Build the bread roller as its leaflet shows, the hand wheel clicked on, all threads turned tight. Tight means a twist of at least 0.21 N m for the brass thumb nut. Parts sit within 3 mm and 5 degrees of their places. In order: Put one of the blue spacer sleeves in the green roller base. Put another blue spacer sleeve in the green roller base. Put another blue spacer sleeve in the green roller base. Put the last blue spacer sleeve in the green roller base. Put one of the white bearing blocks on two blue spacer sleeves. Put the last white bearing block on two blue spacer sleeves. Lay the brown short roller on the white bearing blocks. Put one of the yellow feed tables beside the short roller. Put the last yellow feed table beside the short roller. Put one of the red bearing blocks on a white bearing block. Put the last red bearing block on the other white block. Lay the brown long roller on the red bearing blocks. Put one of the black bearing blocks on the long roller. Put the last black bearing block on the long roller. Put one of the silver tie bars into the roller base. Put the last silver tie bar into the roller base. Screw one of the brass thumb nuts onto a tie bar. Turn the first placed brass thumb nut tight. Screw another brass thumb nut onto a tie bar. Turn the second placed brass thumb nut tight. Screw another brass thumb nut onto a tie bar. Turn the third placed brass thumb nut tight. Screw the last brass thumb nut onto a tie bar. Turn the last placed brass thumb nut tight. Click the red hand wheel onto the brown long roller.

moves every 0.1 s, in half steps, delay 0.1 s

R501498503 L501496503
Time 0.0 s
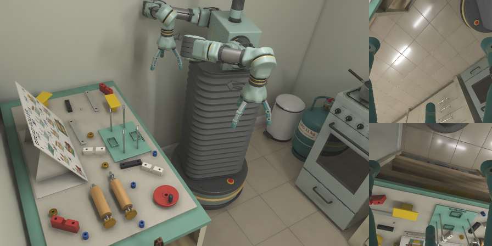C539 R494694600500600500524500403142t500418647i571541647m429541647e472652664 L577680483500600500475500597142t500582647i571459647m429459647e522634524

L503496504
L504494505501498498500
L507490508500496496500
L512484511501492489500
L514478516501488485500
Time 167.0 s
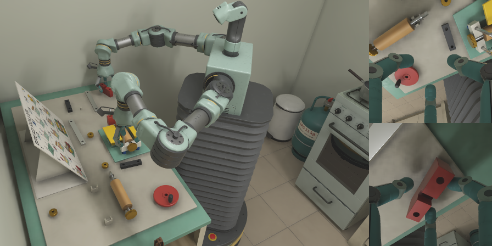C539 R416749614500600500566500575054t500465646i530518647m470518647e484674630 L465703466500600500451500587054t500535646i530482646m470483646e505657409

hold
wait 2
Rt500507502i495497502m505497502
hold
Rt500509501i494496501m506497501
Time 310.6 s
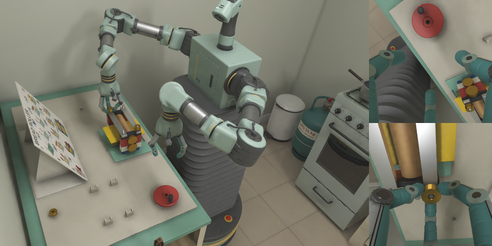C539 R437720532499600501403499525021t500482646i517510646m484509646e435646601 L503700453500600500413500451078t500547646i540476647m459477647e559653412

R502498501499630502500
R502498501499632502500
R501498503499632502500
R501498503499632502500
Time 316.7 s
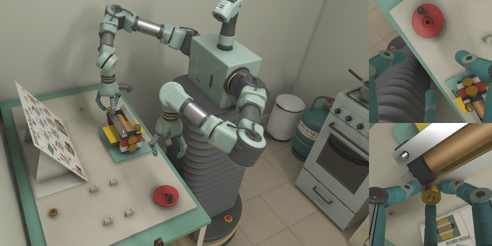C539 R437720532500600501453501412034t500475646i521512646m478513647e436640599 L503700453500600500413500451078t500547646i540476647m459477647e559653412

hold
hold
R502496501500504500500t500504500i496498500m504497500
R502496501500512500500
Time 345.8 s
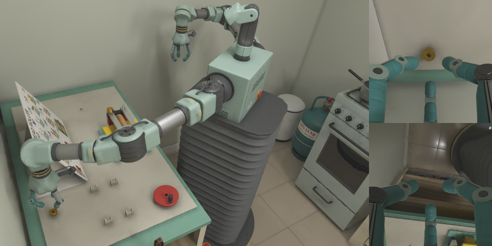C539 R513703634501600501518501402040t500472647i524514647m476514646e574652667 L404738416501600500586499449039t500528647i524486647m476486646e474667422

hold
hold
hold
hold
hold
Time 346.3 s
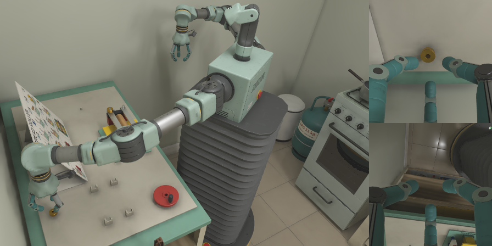C539 R513703634501600501518501402040t500472647i524514647m476514646e574652667 L404740416500600500586500449039t500528647i524486647m476486646e474668422

hold
L501496503
hold
L503494504500498500500
hold
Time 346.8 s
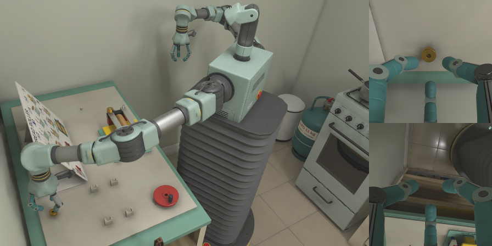C539 R513703634501600501518501402040t500472647i524514647m476514646e574652667 L404740416500600500586500449039t500528647i524486647m476486646e473668422

hold
hold
L504514502
L504532505
L506548505
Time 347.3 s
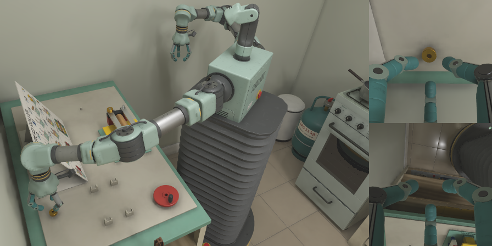C539 R513703634501600501518501402040t500472647i524514647m476514646e574652667 L404741416500600500587500450039t500528647i524486647m476486646e473669423

L506552505
L505546503
L504534502
L504518502501502503500
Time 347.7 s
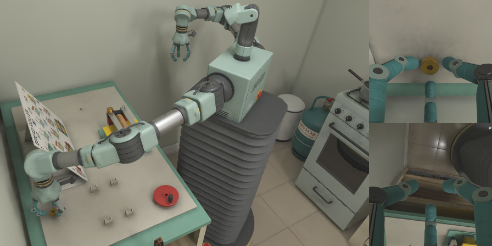C539 R513703634501600501518501402040t500472647i524514647m476514646e574652667 L405751417501600500587499450039t500528647i524486647m476486646e472672424

hold
hold
L504496500500500500500
hold
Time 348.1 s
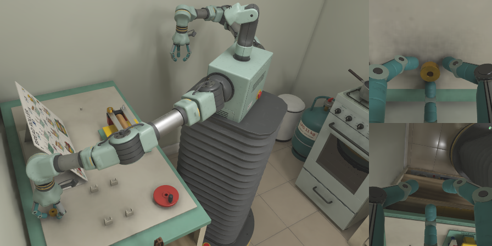C539 R513703634501600501518501402040t500472647i524514647m476514646e574652667 L405753417500600500586500449039t500528647i524486647m476486646e472672424

L502496501
hold
hold
Lt500496500i496502500m503502500
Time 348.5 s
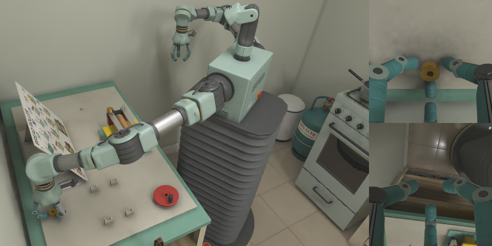C539 R513703634501600501518501402040t500472647i524514647m476514646e574652667 L405753417500600500586500449039t500528647i524486647m476486646e472672424

Lt500495500i496503500m504502500
Lt500495500i495503500m504502500
Lt500495500i495503500m504502500
Lt500495500i495503500m504502500
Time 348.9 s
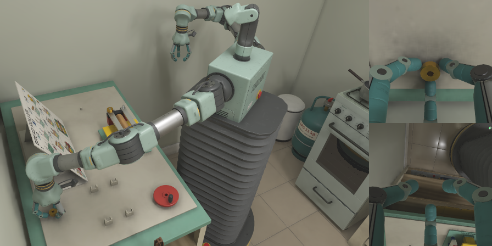C539 R513703634501600501518501402040t500472647i524514647m476514646e574652667 L405753417500600500586500449028t500522647i519489647m480488646e472672424

Lt500495500i495503500m504502500
Lt500500499i500500499m504502500
Lt500497499i496502498m502502499
Lt500493497i491505495m507504496
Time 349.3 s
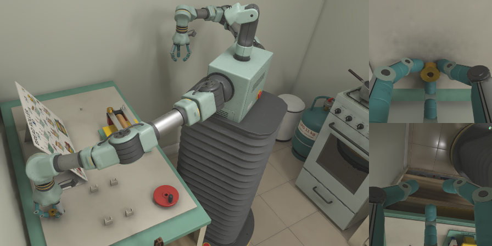C539 R513703634501600501518501402040t500472647i524514647m476514646e574652667 L405752417500600500586500449024t500520647i517490647m482490647e472672424

Lt500491497i488507495m509505495
Li490506495
Lm509505496
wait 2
L504474500
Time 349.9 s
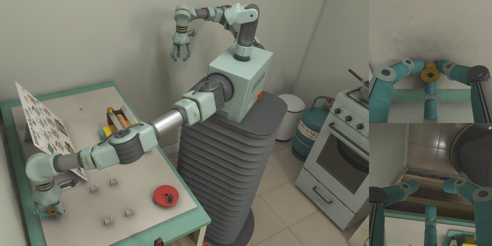C539 R513703634501600501518501402040t500472647i524514647m476514646e574652667 L405753417500600500586500449022t500518647i516491646m483490646e472672424

L507450504
L520430517500508500500
L537426537500516500500
L557430559500526500500t500491496i489506495m511506495
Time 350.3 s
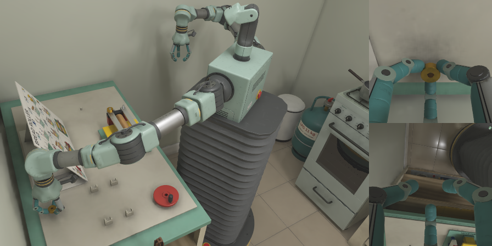C539 R513703634501600501518501402040t500472647i524514647m476514646e574652667 L406745419500600500585500447022t500518647i516491646m483490646e477668419

L571436575500534500500t500490495i488507494m512507494
L581440582500538500500t500489495i487508493m513508493
L586440587500540500500
L586440587500540500500
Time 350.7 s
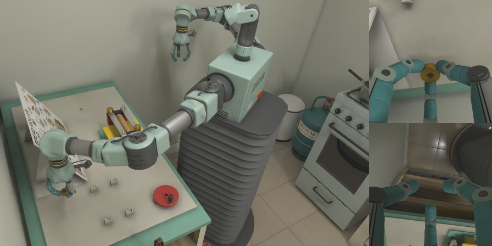C539 R513703634501600501518501402040t500472647i524514647m476514646e574652667 L418733431499600500572500431021t500518646i516491646m483490646e487664410

L585440589501540498500
L583442588501540498500
L583442588501540498500
L585442589501540498500
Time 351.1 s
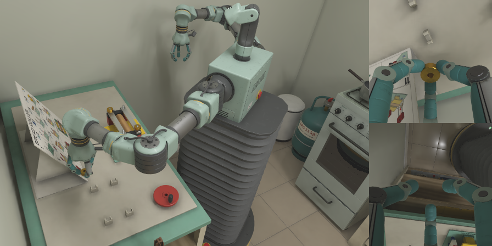C539 R513703634501600501518501402040t500472647i524514647m476514646e574652667 L435722449499600500551500414021t500518646i516491646m483490646e492662407

L582442590500540500500
L574448597500542500500
L565454606501542498500
L551462614501542498500
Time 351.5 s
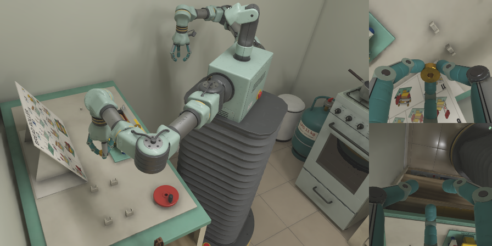C539 R513703634501600501518501402040t500472647i524514647m476514646e574652667 L448713466499600499527500404021t500518646i516491646m483490646e489662409

Re498502499 L539468621501542498500e417496565
L524478627500542500500
L512486630500542500500
L505492631500540500500
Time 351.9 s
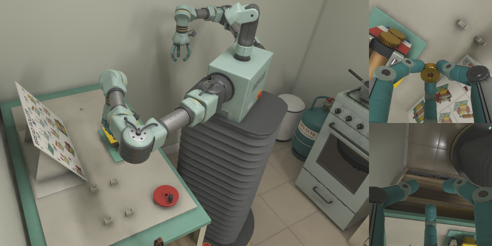C539 R513703634501600501518501402040t500472647i524514647m476514646e573652667 L452709486499600500504500400021t500518646i516491646m483490646e473661422

L500494631501540498500
L500494631500540500500
L500496631500540500500i487507494m514508493
L500494631500540500500
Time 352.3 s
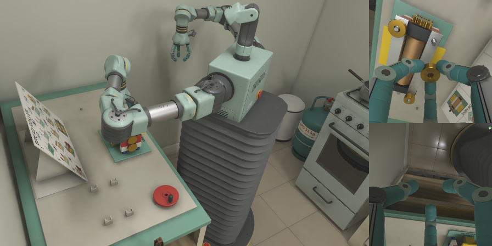C539 R513703634501600501518501402040t500472647i524514647m476514646e574652667 L452709509499600499479499402021t500518646i516491646m483490646e458661443

L498494630500538500500
L498496625502538501500e460490626
L499504614502534501500e471492613
L500518579502524501500
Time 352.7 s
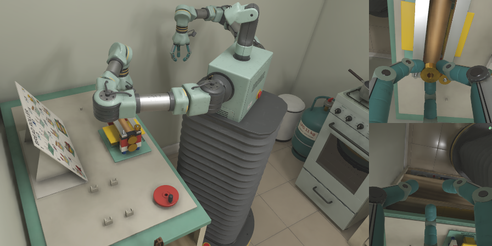C539 R513703634501600501518501402040t500472647i524514647m476514646e574652667 L451708532499600499456499410021t500518646i516491646m483490646e450659465

L502532539
L502528510500504500500t500491496i488506494m512507494
Lt500493497i490504496m509506495
hold
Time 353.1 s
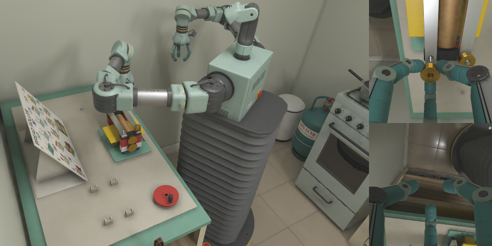C539 R513703634501600501518501402040t500472647i524514647m476514646e574652667 L451713540499600499449499414021t500518646i516491646m483490646e449661471

L501498498502500501500
L503496499
hold
hold
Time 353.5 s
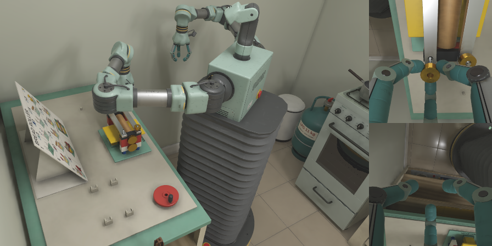C539 R513703634501600501518500402040t500472647i524514647m476514646e574652667 L451713540499600500449499414021t500518646i516490647m482490646e449661470

L502502496
L502506496501500498500i491506495m510505495
L502510496
L501508498501500498500
L501508498
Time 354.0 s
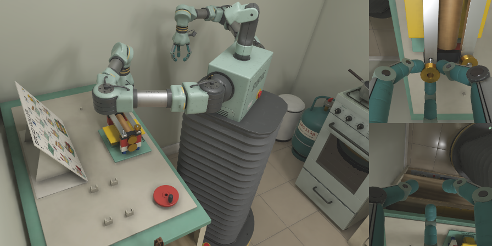C539 R513703634501600501518501402040t500472647i524514647m476514646e574652667 L451715540500600500449500414021t500518646i516491646m483490646e449663470

L501508498
L501510498
L501510498
L503510499
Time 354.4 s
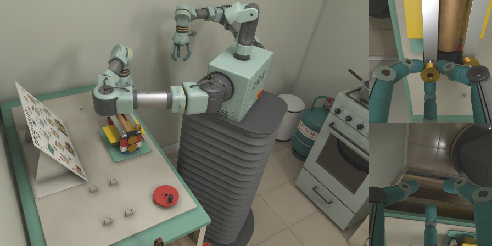C539 R513703634501600501518501402040t500472647i524514647m476514646e574652667 L451717540500600500449500414021t500518646i516491646m483490646e449664470

L503510499
L503510499
L501508498
L501508498
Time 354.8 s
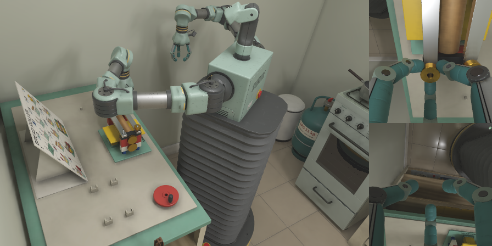C539 R513703634501600501518501402040t500472647i524514647m476514646e574652667 L451719540500600500449500414021t500518646i516491646m483490646e449665470

L501508498
L503506499
L503498499t500492497i488506495m511507495
Lt500491496i488506494m512507494
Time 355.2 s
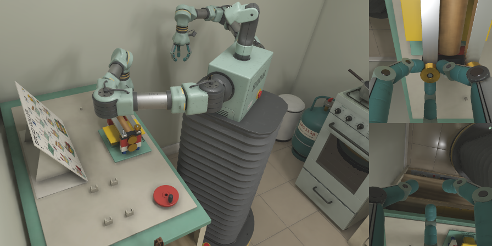C539 R513703634501600501518501402040t500472647i524514647m476514646e574652667 L451720540500600500449500414021t500518646i516491646m483490646e449666469

hold
hold
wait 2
L503498499500544500500t500493497i490505496m510506496
L503498499501586498500i491504496m510505496
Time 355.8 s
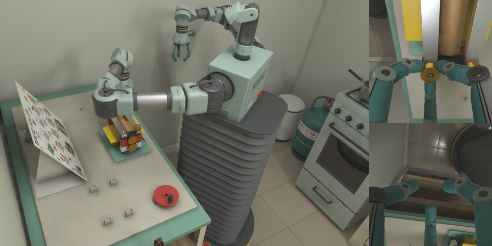C539 R513703634501600501518501402040t500472647i524514647m476514646e574652667 L451720540500600500448500414021t500518646i516491646m483490646e449665469

L501498498501618498500i490505496
L502498501500624500500t500491496i489506495m513506494
L503498499500626500500t500490495i488507494m514506493
L503498499500626500500t500491496i490506495m513506494
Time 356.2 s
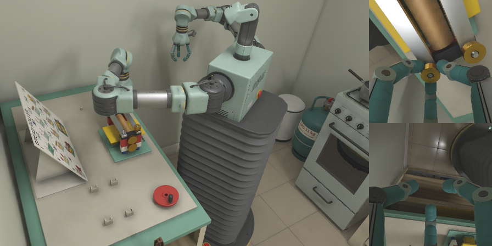C539 R513703634501600501518501402040t500472647i524514647m476514646e574652667 L451720540500600500405500467021t500518646i515490646m483490646e449661469

L503498499500626500500t500490496i488507494m514506494
L503498499500628500500m514507493
L504498500502628501500
L504498500500626500500t500489495
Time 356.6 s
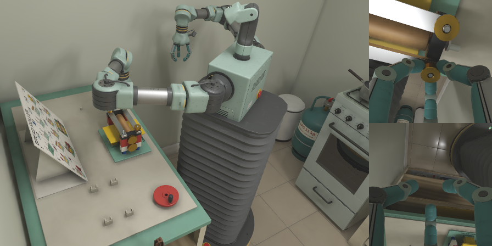C539 R513703634501600501518501402040t500472647i524514647m476514646e574652667 L451720540500600500415500553021t500518646i516491646m483491646e449656470

L504498497500626500500
L504498497500626500500
L504498497500626500500
L504498497500626500500
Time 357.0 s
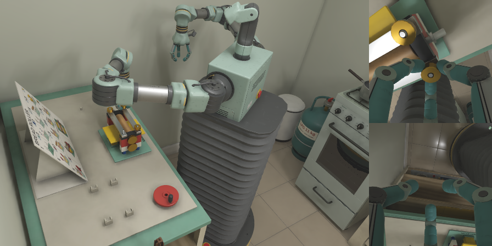C539 R513703634501600501518500402040t500472647i524514647m476514646e574652667 L451720540500600500467500594021t500518646i516491646m483491646e450652470

L504498497500628500500
L504498497500628500500
L505498496500626500500
L505498496500626500500
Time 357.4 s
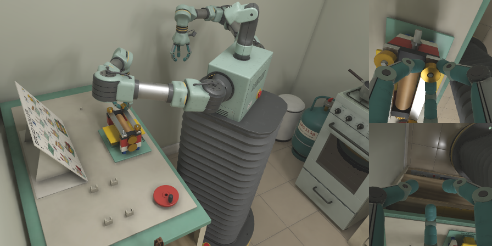C539 R513703634501600501518500402040t500472647i524514647m476514646e574652667 L451720540499600500552500585021t500518646i516491646m483490646e450648471

L503498495500626500500
L502498496498626499500
L502498496500626500500
L502498496500626500500
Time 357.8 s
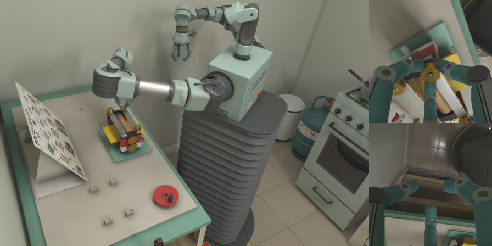C539 R513703634501600501518500402040t500472647i524514647m476514646e574652667 L451720540500600500597500524021t500518646i516491646m483490646e451645471

L502498496500626500500
L502498496499626502500
L500498496499626502500i486507493
L500498496500620500500
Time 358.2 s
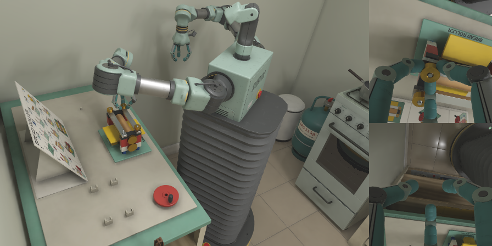C539 R513703634501600501518500402040t500472647i524514647m476514646e574652667 L451720540499600501586501449021t500518646i516491646m484490646e451642472

L499498497500584500500
L499498497500542500500
hold
hold
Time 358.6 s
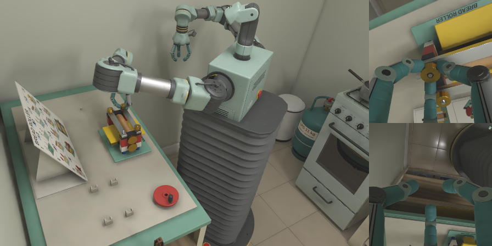C539 R513703634501600501518500402040t500472647i524514647m476514646e574652667 L451720540500600501561501421021t500518646i516491646m483490646e451641472

hold
L499498497500494500500t500495498i493504497m507504497
L499498497500486500500t500499500i499500500m501500500
L501498498500468500500t500501500i501499500m499499500
